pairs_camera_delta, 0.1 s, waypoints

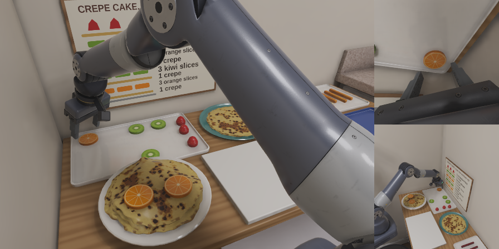R -297 10 711, -35 65 67, -53 46 -72, 65. Base. Camera 437, -1 -85 -53

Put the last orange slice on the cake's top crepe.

position x=+1 y=+22 z=+14 | base forward=+0 left=+0 turn_left=+0.0
